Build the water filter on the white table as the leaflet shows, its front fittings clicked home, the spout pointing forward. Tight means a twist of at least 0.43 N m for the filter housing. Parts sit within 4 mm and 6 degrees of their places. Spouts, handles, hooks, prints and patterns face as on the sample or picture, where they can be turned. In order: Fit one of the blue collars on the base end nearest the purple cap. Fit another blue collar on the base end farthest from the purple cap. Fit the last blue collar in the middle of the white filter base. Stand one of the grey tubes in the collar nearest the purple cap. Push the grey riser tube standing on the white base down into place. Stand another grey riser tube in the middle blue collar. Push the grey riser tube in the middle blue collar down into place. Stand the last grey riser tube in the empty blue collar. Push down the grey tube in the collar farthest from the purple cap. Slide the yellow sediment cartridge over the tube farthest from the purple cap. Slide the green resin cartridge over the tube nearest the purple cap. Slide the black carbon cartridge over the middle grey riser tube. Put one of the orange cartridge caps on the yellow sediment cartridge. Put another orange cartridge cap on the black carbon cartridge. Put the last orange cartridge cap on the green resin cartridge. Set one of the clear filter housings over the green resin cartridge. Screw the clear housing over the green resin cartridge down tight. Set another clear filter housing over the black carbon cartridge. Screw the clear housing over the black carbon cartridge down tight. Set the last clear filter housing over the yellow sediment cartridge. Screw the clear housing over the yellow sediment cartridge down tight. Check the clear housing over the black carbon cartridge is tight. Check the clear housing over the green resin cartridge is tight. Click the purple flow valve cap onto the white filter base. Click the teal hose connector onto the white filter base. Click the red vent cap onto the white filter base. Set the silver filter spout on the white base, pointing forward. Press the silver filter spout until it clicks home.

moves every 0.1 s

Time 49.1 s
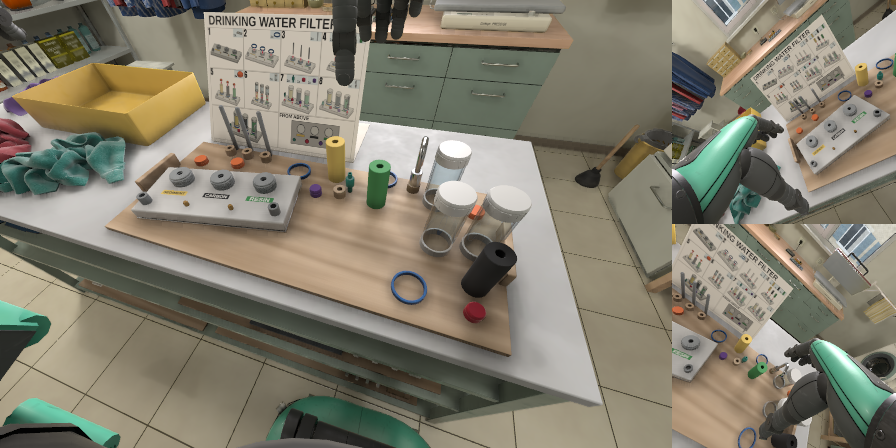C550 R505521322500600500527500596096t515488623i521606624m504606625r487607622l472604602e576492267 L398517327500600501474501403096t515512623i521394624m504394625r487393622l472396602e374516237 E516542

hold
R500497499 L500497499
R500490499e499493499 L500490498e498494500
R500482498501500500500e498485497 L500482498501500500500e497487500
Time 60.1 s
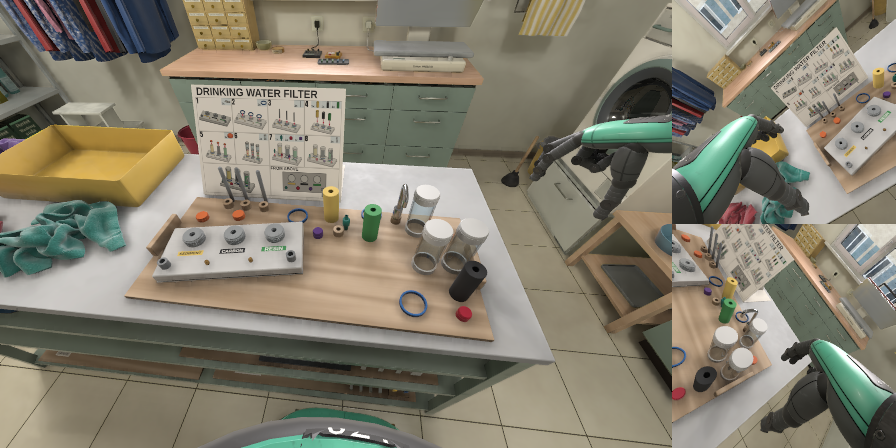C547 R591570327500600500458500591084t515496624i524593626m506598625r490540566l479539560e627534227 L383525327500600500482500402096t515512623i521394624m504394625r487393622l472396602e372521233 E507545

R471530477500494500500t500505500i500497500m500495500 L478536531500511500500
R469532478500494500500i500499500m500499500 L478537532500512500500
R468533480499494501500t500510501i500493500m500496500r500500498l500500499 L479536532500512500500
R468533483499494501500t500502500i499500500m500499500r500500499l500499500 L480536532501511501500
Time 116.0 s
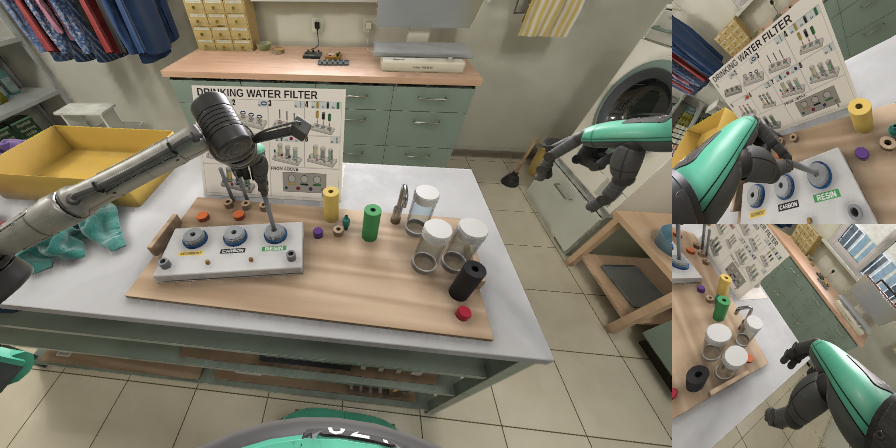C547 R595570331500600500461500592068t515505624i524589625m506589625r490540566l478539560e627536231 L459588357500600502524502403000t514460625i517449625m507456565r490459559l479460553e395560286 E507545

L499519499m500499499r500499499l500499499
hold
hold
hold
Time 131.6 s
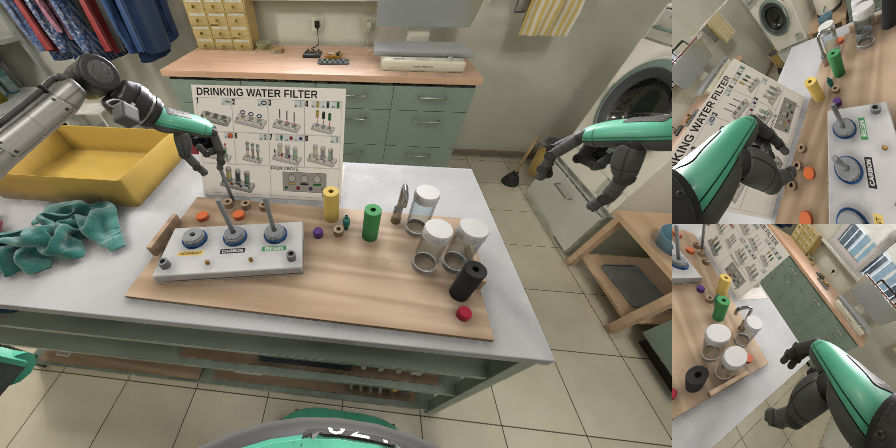C547 R595570331500600500461500592068t515505624i524589625m506589625r490540566l478539560e627536230 L428583371500600499422500437012t515471624i515434627m506457573r490460564l478461558e386553278 E507545

L483499547501482500500m500500502r500500502l500500502
L484504546501482501500r500500502
L484509544501482501500
L487518536501483501500
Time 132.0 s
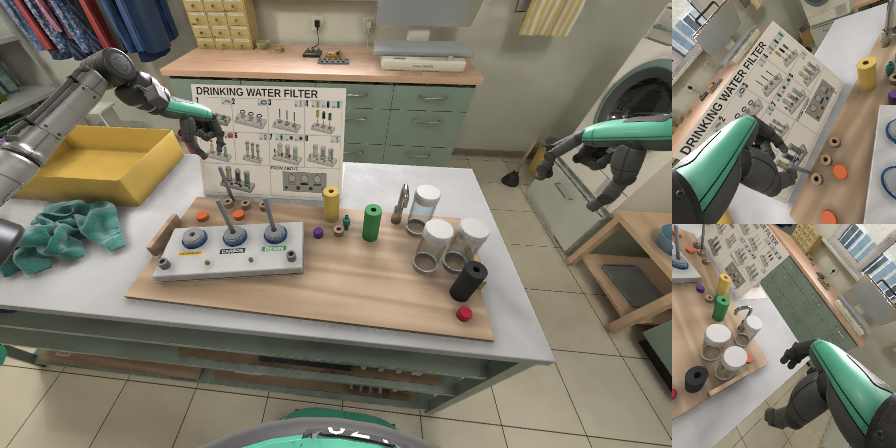C547 R595570331500600500461500592068t515505624i524589625m506589625r490540566l478539560e627536230 L421586389501600499441499419014t515473624i515433626m506457574r490460566l478461559e396552289 E507545

L490524527501484501500
L494525516501488500500
L497521507501491500500
L499512502
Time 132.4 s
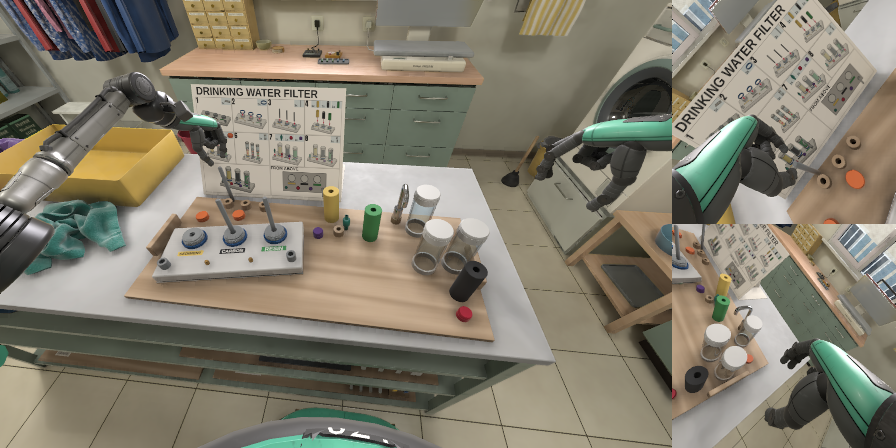C547 R595570331500600500461500592068t515505624i524589625m506589625r490540566l478539560e627536230 L419595395501600499455499411014t515473624i515433626m506457574r490460566l478461559e401555292 E507545

hold
hold
hold
L499507501
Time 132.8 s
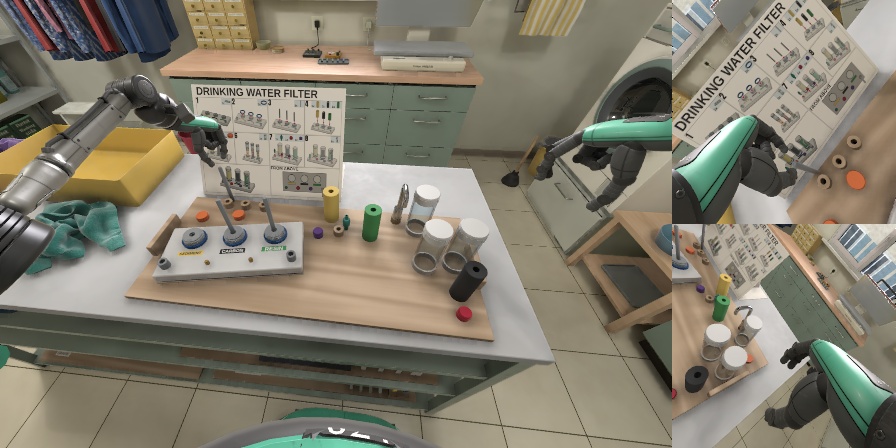C547 R595570331500600500461500592068t515505624i524589625m506589625r490540566l478539560e627536230 L419596395500600499455500411014t515473624i515433626m506457574r490460566l478461559e401555292 E507545

L499514501
L500517501500499500500
L500515500
L500514500
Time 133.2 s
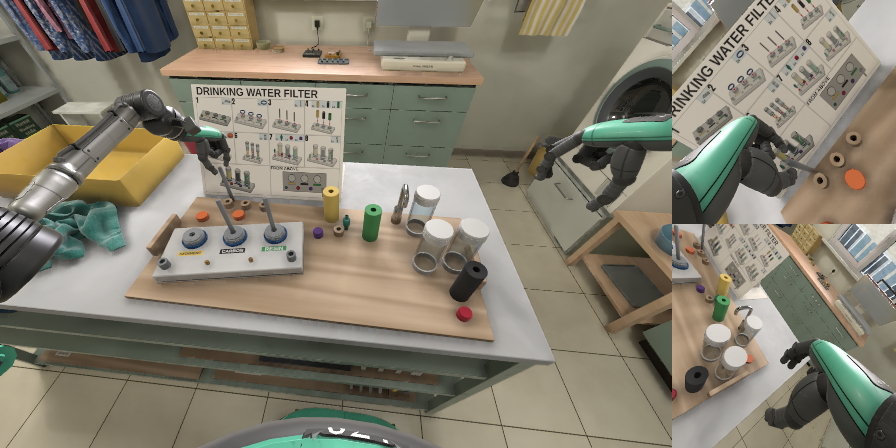C547 R595570331500600500461500592068t515505624i524589625m506589625r490540566l478539560e627536230 L419603396500600499456499410014t515473624i515433626m506457574r490460566l478461559e402557292 E507545

L500513500
L500509499
hold
hold
Lt500498500i500503500
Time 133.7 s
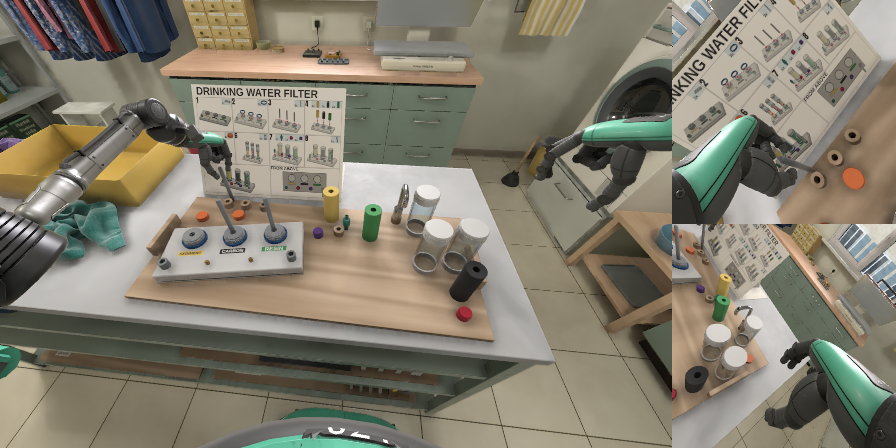C547 R595570331500600500461500592068t515505624i524589625m506589625r490540566l478539560e627536230 L419606396500600499456499410014t515473624i515433626m506457574r490460566l478461559e402559292 E507545

Lt500496500i500505500
Li500505500
Lt500496500i500506500
Lt500497500i500506500
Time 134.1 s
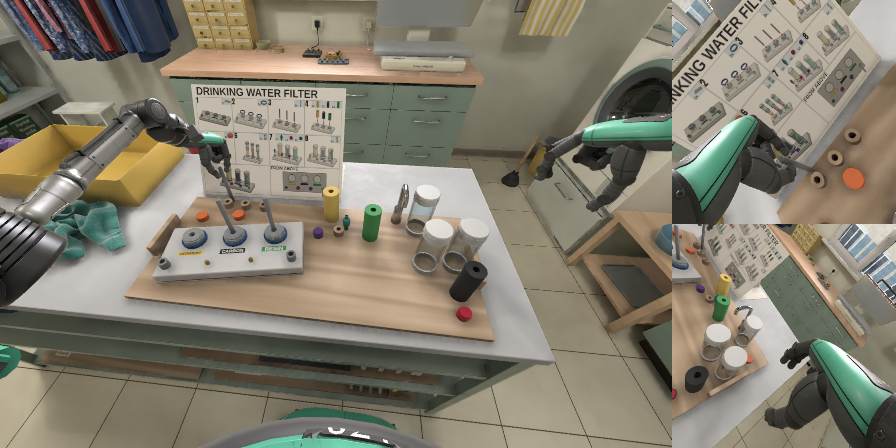C547 R595570331500600500461500592068t515505624i524589625m506589625r490540566l478539560e627536230 L419606396500600499456499410006t515469624i515439626m506457574r490460566l478461559e402559292 E507545

Lt500497500i501506500
Lt500497500i501506500
Lt500497500i501506500
Lt500501500i500503499
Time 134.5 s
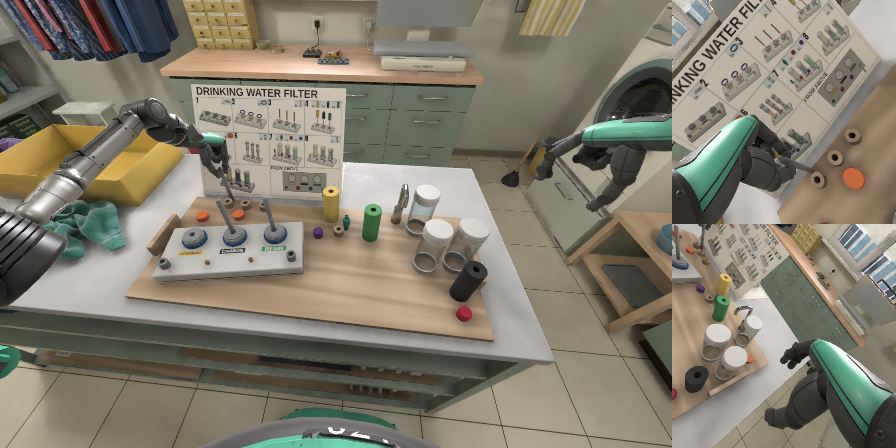C547 R595570331500600500461500592068t515505624i524589625m506589625r490540566l478539560e627536230 L419606396500600499456500410002t515467624i516444627m506457574r490460566l478461559e402559292 E507545

Lt500495498i501506497m500500499r500500499
Lt501490497i502509496m500500497r500500497l501499498
Lt501486496i502511496l501499497
L500498500m500500497r500500497
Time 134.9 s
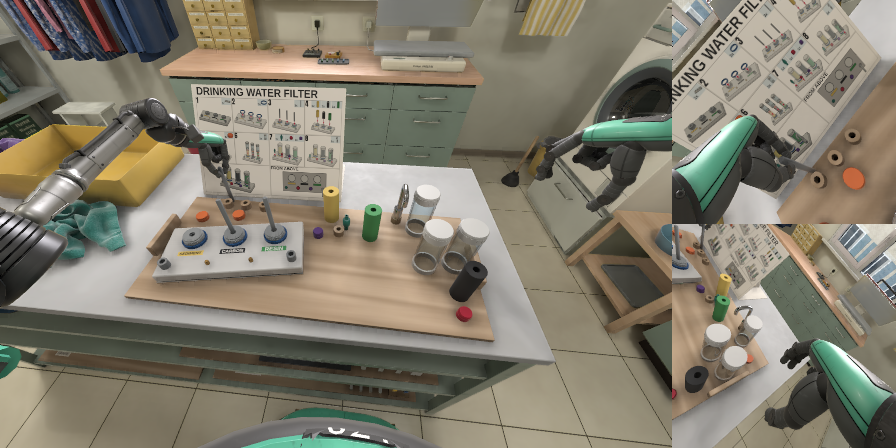C547 R595570331500600500461500592068t515505624i524589625m506589625r490540566l478539560e627536230 L419606396500600499456499410000t515466624i517445625m506457572r490460564l479460557e402559292 E507545

L500490500i501512495m500500497r500500497l501500498
L500482500i502513495m500500497r500500497l501500498
L500479500t502488496m500500497r500500497l500500498
L500481500t502487496m500500497r500500497l500500498e497491501
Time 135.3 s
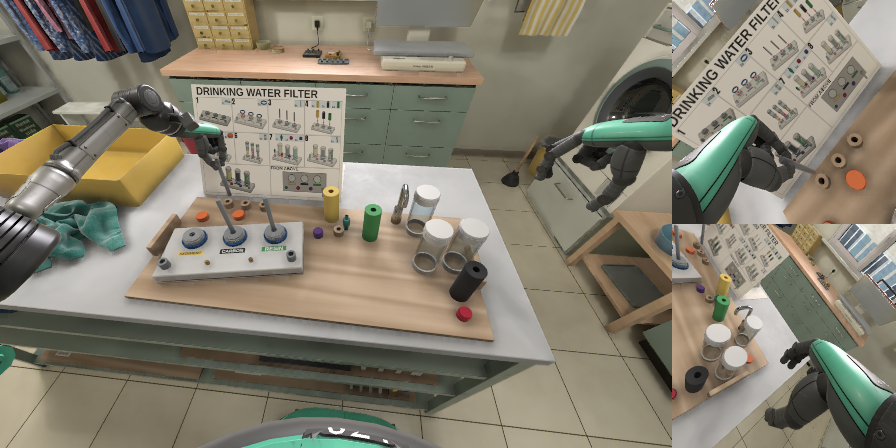C547 R595570331500600500461500592068t515505624i524589625m506589625r490540566l478539560e627536230 L419598396500600500456500410000t515466624i517446625m506456568r490460560l479460555e402557292 E507545

L500488500i502513495m500500497l500500498e497493500
Lm500500497r500499497l500499498
hold
Lm500499497l500499498
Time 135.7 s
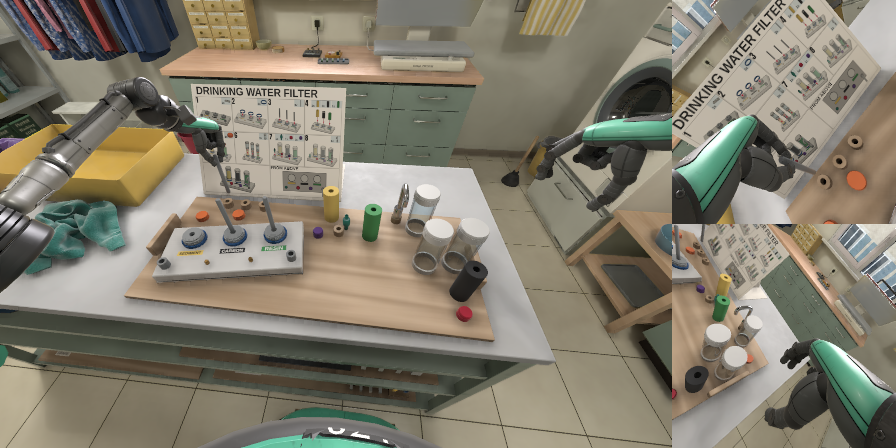C547 R595570331500600500461500592068t515505624i524589625m506589625r490540566l478539560e627536230 L419596396500600499456500410000t515466624i516446625m506456565r490459557l479459552e401555292 E507545

hold
Lr499499499l500499499
L499495494500503500500
L497487485501507500500
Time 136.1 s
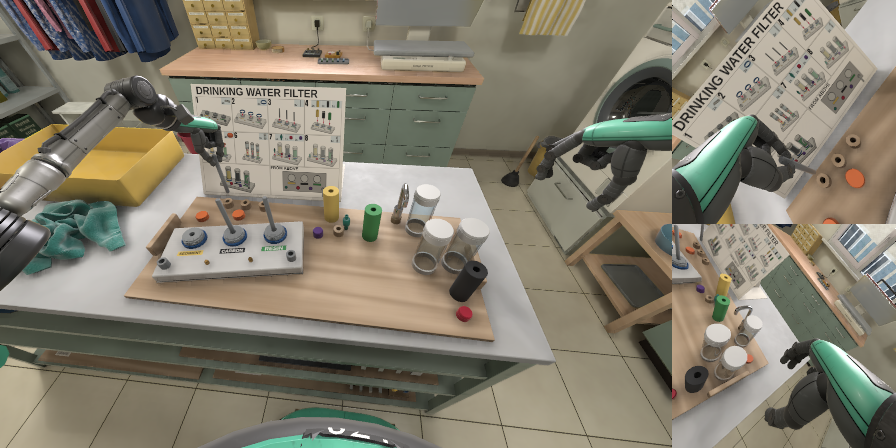C547 R595570331500600500461500592068t515505624i524589625m506589625r490540566l478539560e627536230 L418595394500600500453500412000t515466624i516446625m506455563r490458557l478458551e400555291 E507545

L494482474501510500500r500498499
L492483463500512500500
L490485456500514499500
L490488453500515499500
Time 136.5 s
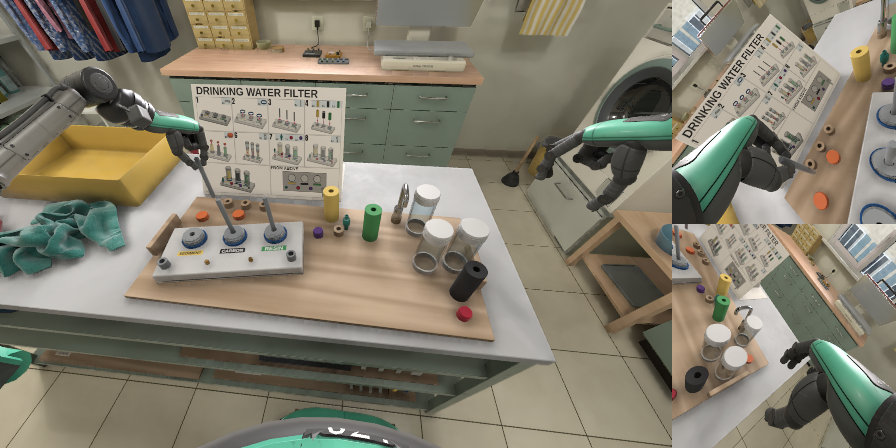C547 R595570331500600500461500592068t515505624i524589625m506589625r490540566l478539560e627536230 L415588378500600502438501422000t515466624i516446625m506455563r490457556l478458551e389553281 E507545

L491491453500515499500
L491494453499514499500
L491497455499514499500
L492502460499513499500
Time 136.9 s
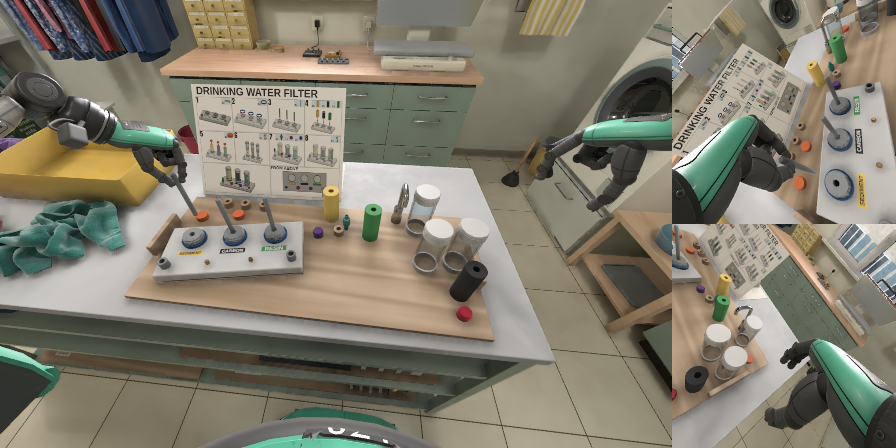C547 R595570331500600500461500592068t515505624i524589625m506589625r490540566l478539560e627536230 L411585359501600502423502436000t515466624i516446625m506455563r490457556l478458551e378547265 E507545

L494508469499510499500
L496512481499508499500
L498512491499505499500
hold
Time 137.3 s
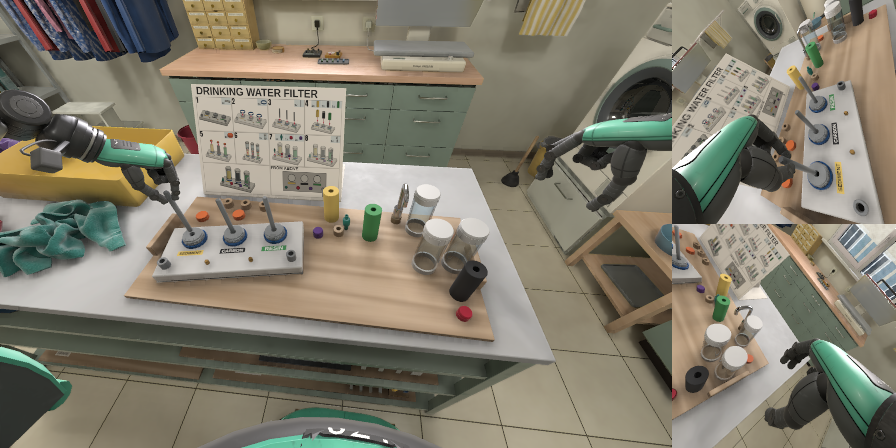C547 R595570331500600500461500592068t515505624i524589625m506589625r490540566l478539560e627536230 L410590352502600501417502444000t515466624i516446625m506455563r490457556l478458551e375542258 E507545

L499501499
hold
L500500499
L500502500
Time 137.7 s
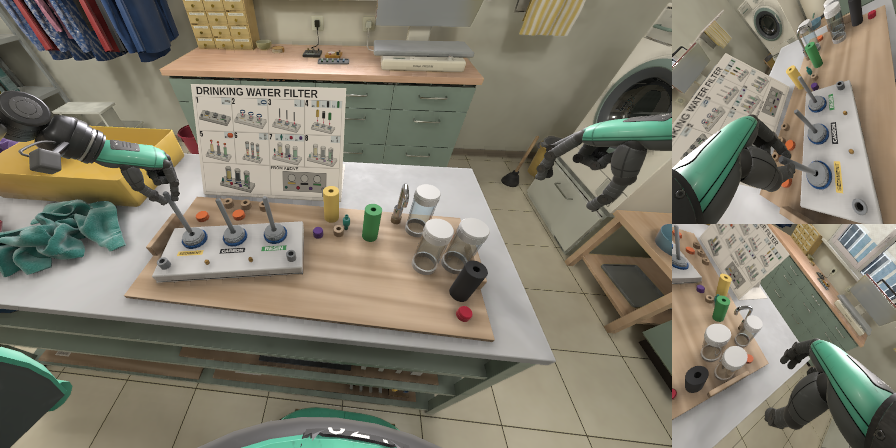C547 R595570331500600500461500592068t515505624i524589625m506589625r490540566l478539560e627536230 L410590352502600501417502444000t515466624i516446625m506455563r490457556l478458551e375542258 E507545

L500505500
L500507500
L500507500
L500505500
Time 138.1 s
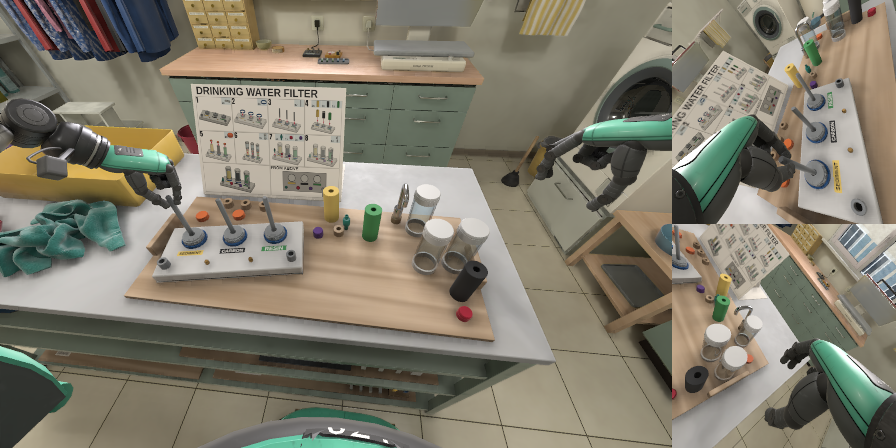C547 R595570331500600500461500592068t515505624i524589625m506589625r490540566l478539560e627536230 L409593352502600501417502444000t515466624i516446625m506455563r490457556l478458551e375542258 E507545

hold
hold
Lt503487496
hold
hold
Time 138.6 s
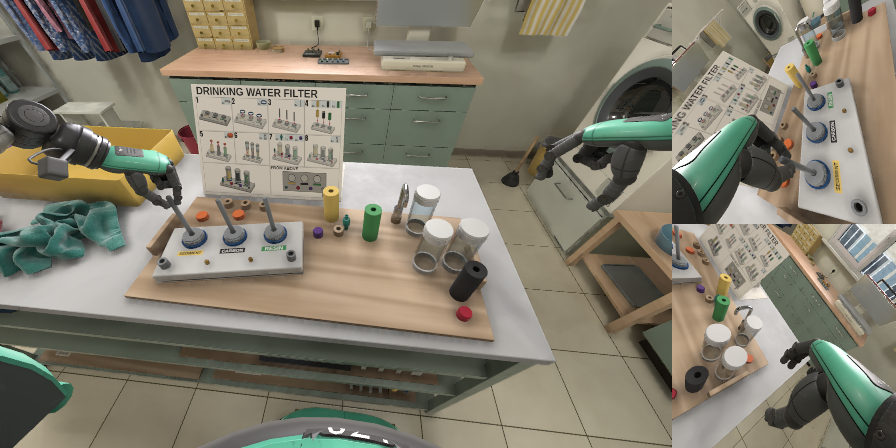C547 R595570331500600500461500592068t515505624i524589625m506589625r490540566l478539560e627536230 L409593352502600501417502444000t516466624i516446625m506455563r490457556l478458551e375542258 E507545

L500500499
L500499499t501493498i501507498
Lt499500500i500501500
Lt500501500i500499500
Lt500502500i500499500
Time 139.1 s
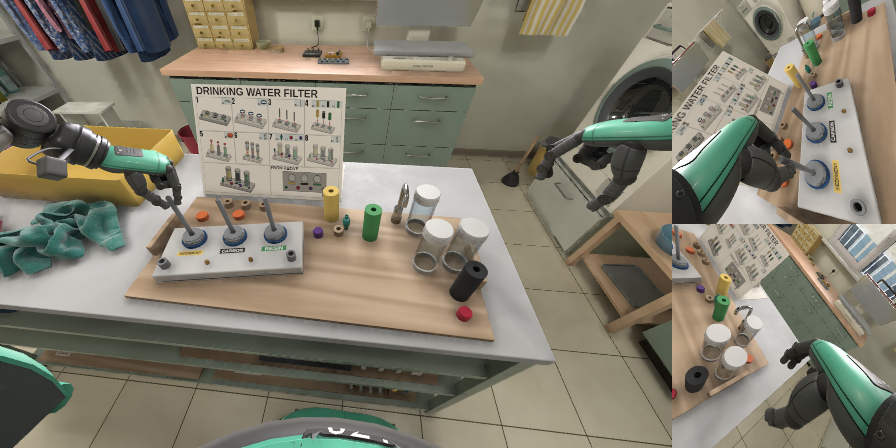C547 R595570331500600500461500592068t515505624i524589625m506589625r490540566l478539560e627536230 L410592351502600501417502444003t515467624i516444626m506455563r490457556l478458551e375542258 E507545

Lt500502500i500498500
Lt500503500i499497500
Lt500505500i499492499m500500502r500502503l500501503
Lt500503500m500501507r500503504
Lt500501500m500500506r500502507l501502506
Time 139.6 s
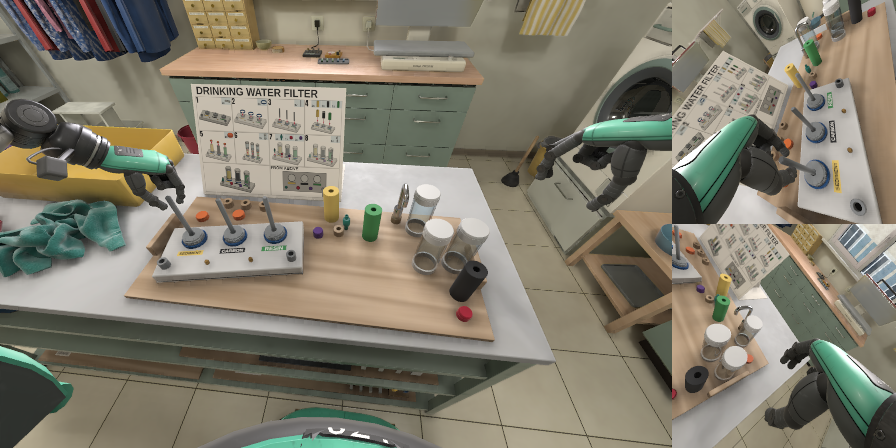C547 R595570331500600500461500592068t515505624i524589625m506589625r490540566l478539560e627536230 L410593351502600501417502444010t515472624i516438625m506456565r490459558l478459553e375542258 E507545

Lt500499500m500500503
L500495500m500501504r500501503l500500503
L499488500500501501500r500500502l500500502
L499482500m500501504r500500502l500500502
